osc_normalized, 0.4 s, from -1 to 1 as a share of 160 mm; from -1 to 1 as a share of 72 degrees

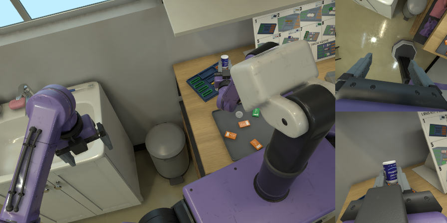R 661 -256 928, 89 -45 -3, -45 -89 0, 31. L 340 341 1205, 0 0 -100, 0 -100 0, 94. Base. Camera -71 197 1827, 56 -12 -82, -39 -91 -14

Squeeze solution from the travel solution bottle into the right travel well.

[0.000, 0.000, 0.000, 0.000, 0.000, 0.000, 0.98, 0.000, 0.000, 0.000, 0.000, 0.000, 0.000, -1.00, 0.000, 0.000, 0.000]
